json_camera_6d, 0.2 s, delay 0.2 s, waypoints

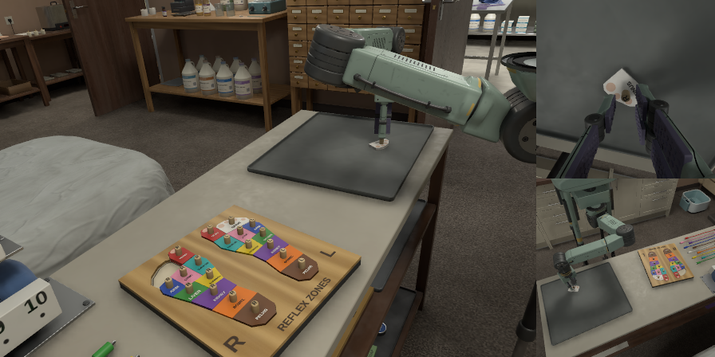R 326 -139 1152, 7 88 47, 25 -47 85, 24. Base. Camera 503, -7 -88 -47
{"arm": {"position": [0.326, -0.139, 1.152], "rotation": [-0.966, -0.057, 0.254, 0.250, -0.472, 0.846], "gripper": 0.024}, "base": [0.000, 0.000, 0.000]}

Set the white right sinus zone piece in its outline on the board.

{"arm": {"position": [0.327, -0.136, 1.153], "rotation": [-0.965, -0.056, 0.255, 0.250, -0.475, 0.843], "gripper": 0.024}, "base": [0.001, 0.000, 0.000]}
